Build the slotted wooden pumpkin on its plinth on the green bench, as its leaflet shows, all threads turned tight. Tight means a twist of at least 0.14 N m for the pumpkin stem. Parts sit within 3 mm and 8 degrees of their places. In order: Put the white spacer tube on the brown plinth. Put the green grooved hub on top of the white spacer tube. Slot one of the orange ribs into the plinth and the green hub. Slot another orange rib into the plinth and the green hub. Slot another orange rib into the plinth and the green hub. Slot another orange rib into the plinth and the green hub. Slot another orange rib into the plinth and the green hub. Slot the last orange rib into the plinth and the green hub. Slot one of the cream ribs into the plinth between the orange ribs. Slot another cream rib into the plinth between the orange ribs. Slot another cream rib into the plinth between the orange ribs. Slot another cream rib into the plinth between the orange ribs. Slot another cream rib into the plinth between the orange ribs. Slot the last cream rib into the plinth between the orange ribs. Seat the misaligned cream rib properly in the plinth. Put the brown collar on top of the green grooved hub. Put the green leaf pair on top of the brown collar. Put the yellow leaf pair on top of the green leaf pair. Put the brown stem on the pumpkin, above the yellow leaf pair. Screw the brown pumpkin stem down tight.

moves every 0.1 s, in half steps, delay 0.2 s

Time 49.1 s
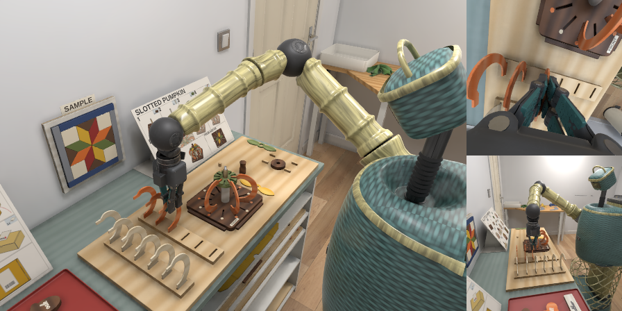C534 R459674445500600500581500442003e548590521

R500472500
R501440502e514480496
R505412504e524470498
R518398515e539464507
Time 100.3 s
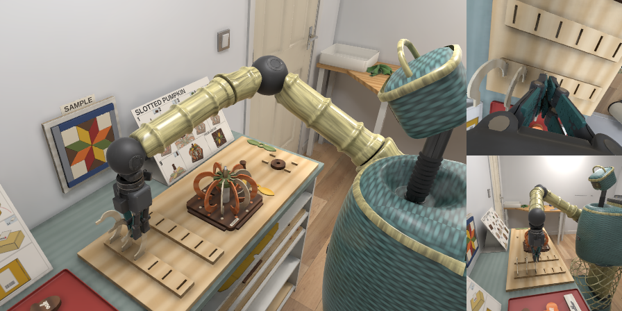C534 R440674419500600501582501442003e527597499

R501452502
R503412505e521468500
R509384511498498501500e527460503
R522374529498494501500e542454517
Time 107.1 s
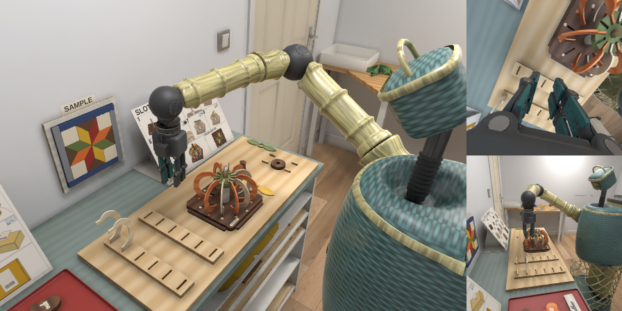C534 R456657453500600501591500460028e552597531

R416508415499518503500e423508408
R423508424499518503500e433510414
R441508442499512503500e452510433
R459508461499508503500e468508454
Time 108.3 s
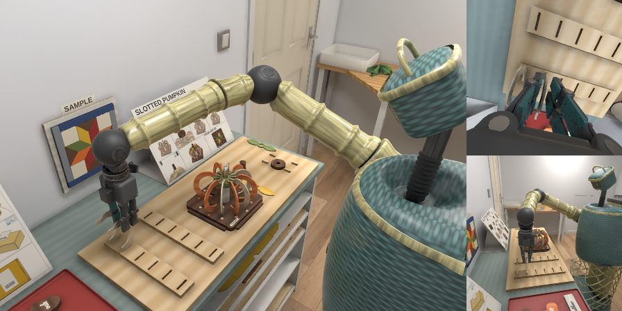C534 R429674426500600500582500442015e524605500

hold
hold
hold
R500482500e503498501
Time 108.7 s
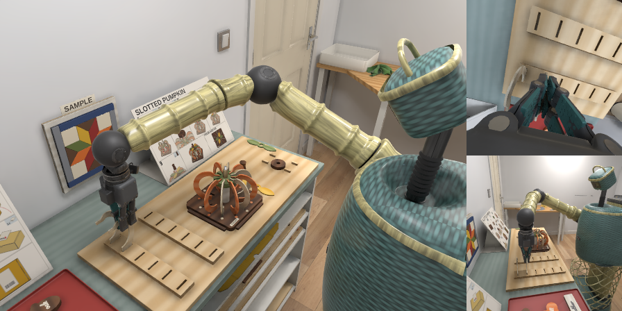C534 R429674426500600500582500442003e524605500

R501458502e506488499
R504422502500498500500e513470495
R508394509500494500500e520458495
R522382526500480500500e532456511
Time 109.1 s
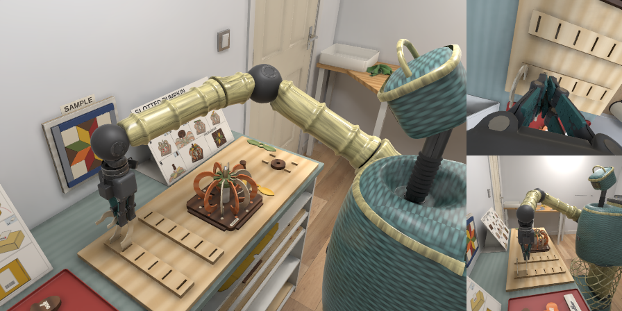C534 R429668427500600500582500443003e524604500

R537386548499466498500e542464533
R554406568496452498500e551478560
R567436583497440495500e555496579
R572468592497434495500e558514591
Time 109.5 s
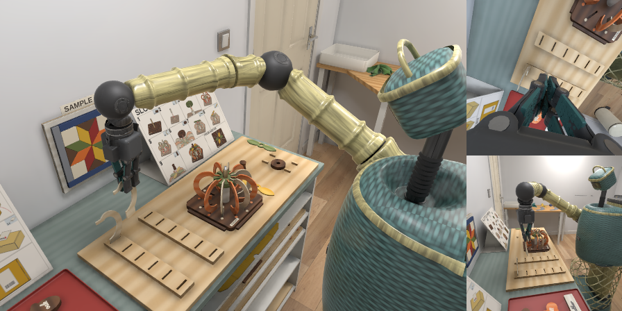C534 R435643434500600500591500459003e531595503

R572492592495432496500e559526593
R575502593495432496500e562534594
R576502595495432496500e561540589
R575500593495432496500e575516577
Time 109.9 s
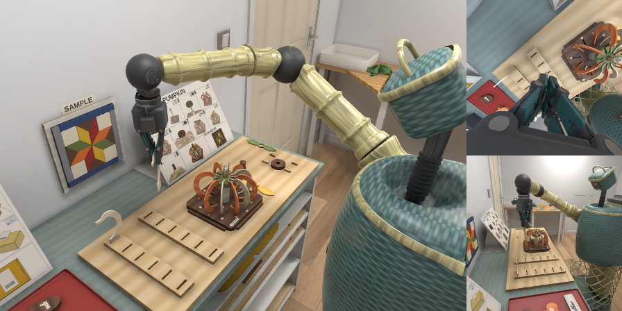C534 R451637454502600497600498508003e544596522

R574502591494432497500e581508568
R573502589494434497500e585504562
R568508585494438497500e580506553
R555528567495450499500
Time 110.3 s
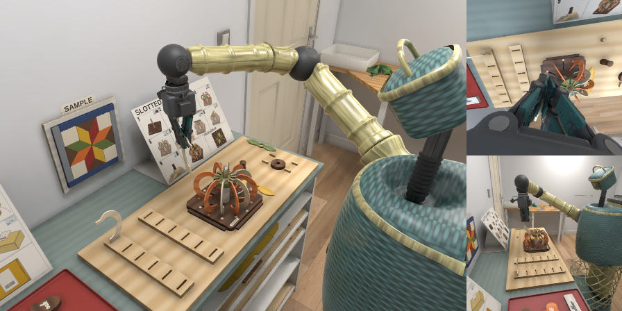C534 R468636474506600495583498556003e561601540

R539550547497464499500
R521574527499480498500
R509590511499492498500e506548526
R503596501e499550522
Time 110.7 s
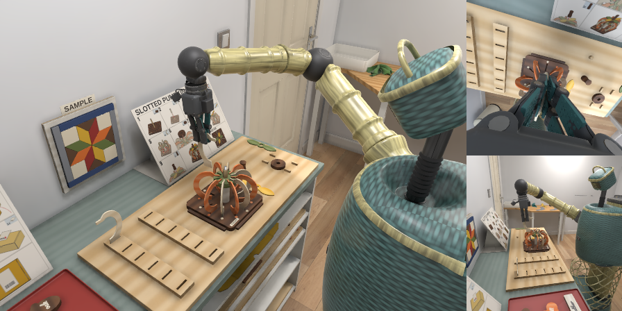C534 R478644487508600494560500580003e575606551

R500592500e496544516
R500570500
R499542498
R501520497
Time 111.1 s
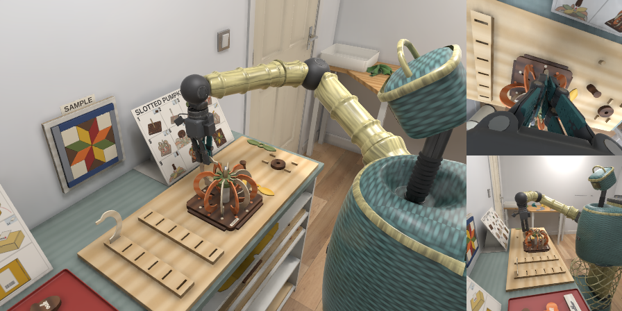C534 R479664488509599494559499581003e575616556

R502506499
hold
hold
hold
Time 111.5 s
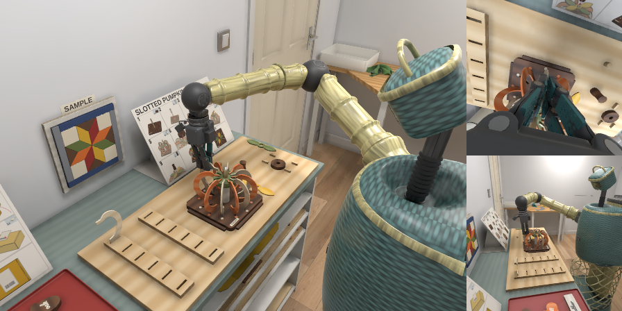C534 R479669488509599494559500581003e575618557

R501498497501498502500
R502498496502498503500
R506500494504500507500
R509502495504500507500
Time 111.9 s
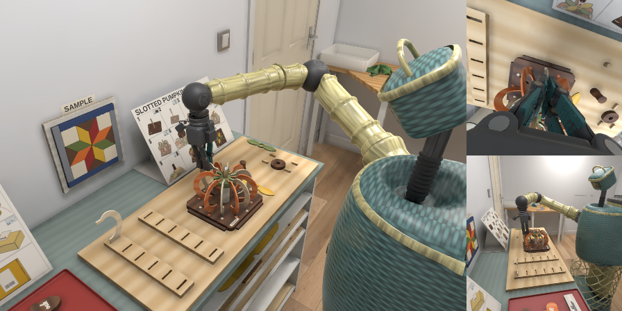C534 R479669488508600495558500582003e575618557

R509502495504500507500
R508502493506500506500
R506502494506500506500
R504504495503500505500
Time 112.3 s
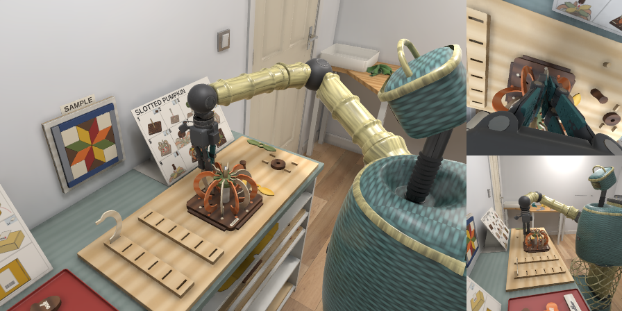C534 R481669487503600498558500581003e578617557

R503504498
R502504499501500502500
hold
hold
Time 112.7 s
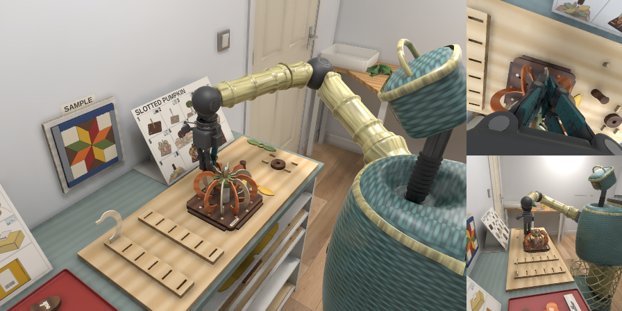C534 R482670486499600500558500581003e579616557

hold
R499502498500500500510
R499502498500500500508
hold
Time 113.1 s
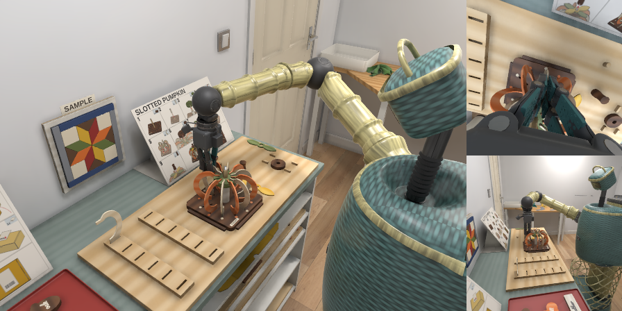C534 R482670486499600500558500581003e579616557

hold
hold
hold
R500474500e502496499
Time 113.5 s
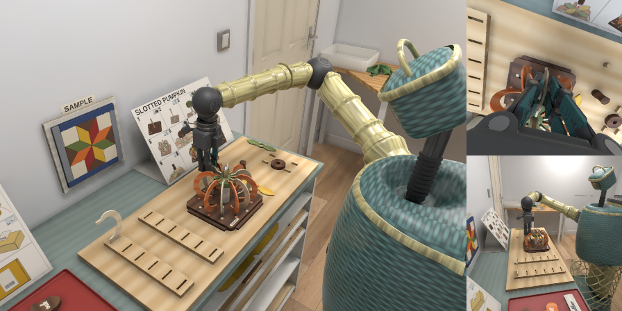C534 R482670486499600500558500581014e579616557

R499448498500502500507e500482493
R494428494500506500500e496468486
R484422484502512499513e487460478
R459448466500528500500e459460461
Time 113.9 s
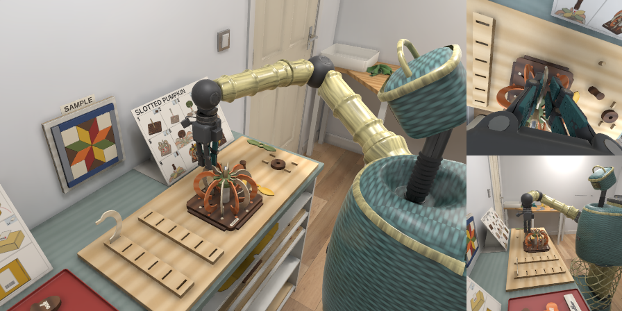C534 R482662486499600500559500581020e579614557

R434480446500546500500e435464448
R412502429500560500500e412468433
R401510417500570500500e403470420
R396512410500574500500e400476412
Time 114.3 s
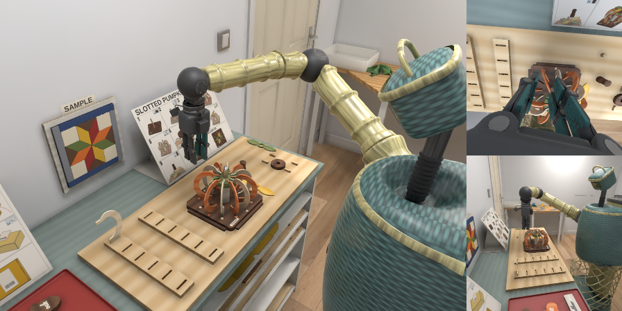C534 R471653477500600501578500562028e571606549

R395514411500574500500e403480406
R396514413499574503500e410482402
R396514413499574503500e413486395
R396514413501574502500e417494389
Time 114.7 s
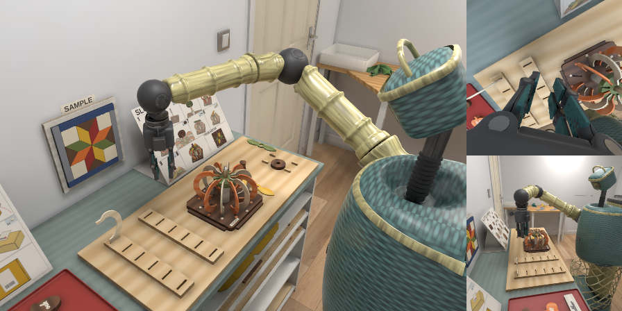C534 R448656458501600500599499512028e549600530

R400514417501572502500e424500389
R416514431500560504500e439502404
R435512445500546504500e454508425
R463524468499530503500
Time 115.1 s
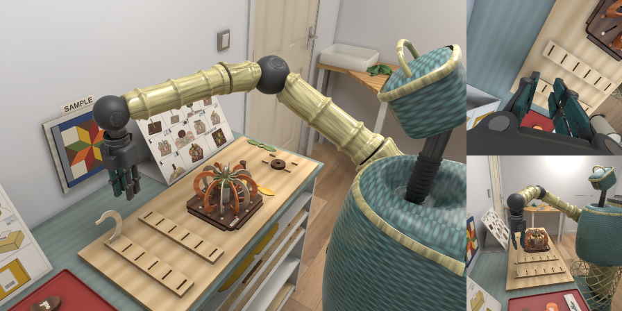C534 R426659440501600500591499458028e530599505

R483542487499514503495
R495556499
R500560500501500502491e492526510
R500546500500500500500
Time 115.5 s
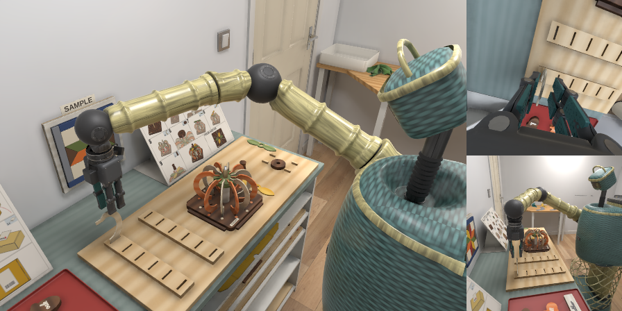C534 R419665434500600500582500442024e523601494

R500526500500500500482
R502510499
hold
hold
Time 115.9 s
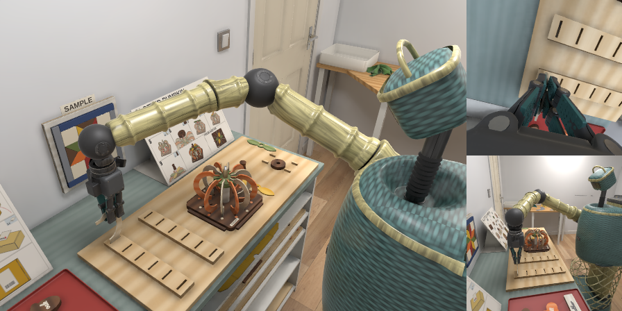C534 R419674434500600501581501442003e521605496

hold
hold
R500490500
R500476500
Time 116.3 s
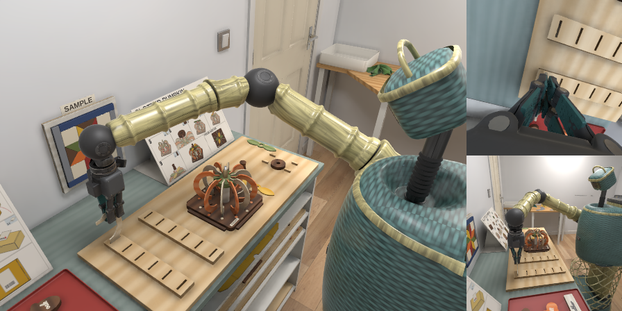C534 R419674434500600501582501442003e521605496

R504460502500494500500
R512456505500486500500
R527468514499466498500e517494529
R545486525501442497500e523504551
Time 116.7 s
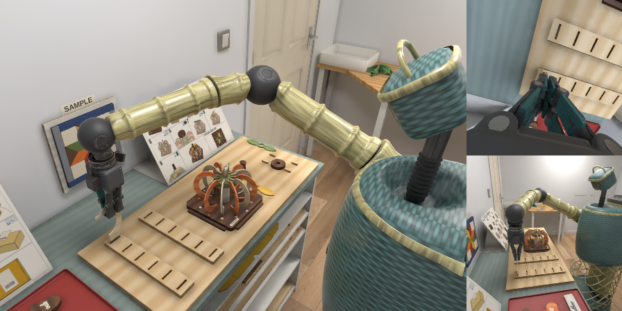C534 R419668434500600501583501445003e522603495

R562498538500420496500e533510569
R576500543501404495500e539516579
R583502547500394493500e543520581
R583504547499392491500e546522579
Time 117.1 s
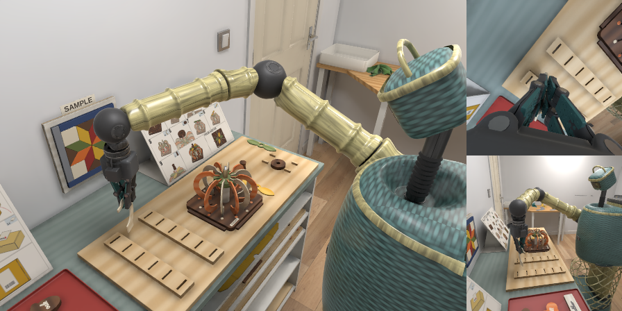C534 R431665440501600501600499491003e528602505

R583504547498392492500e545528578
R583502547497392490500e548530574
R584504548497392490500e548534570
R583506547497392490500e548536567
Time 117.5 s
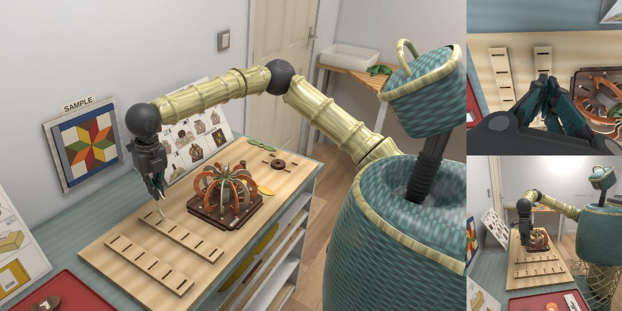C534 R449666450504600503574495567003e538607523

R582504545496394489500e548536562
R579504544494400490500e548536558
R566504538495414491500e542532547
R551504528496434493500e531524533
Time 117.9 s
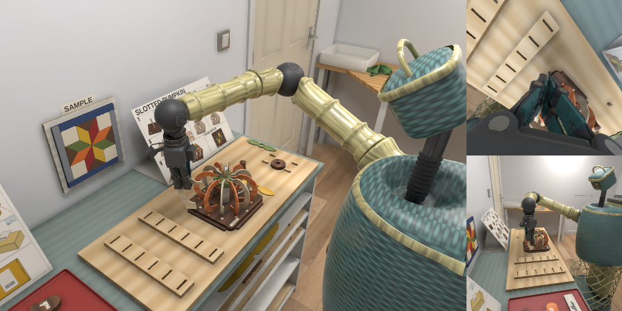C534 R467667461507600505502495600003e549615538

R531508517499458494500e519518521
R516508507500480496500
R504508502
R500506500499498498500
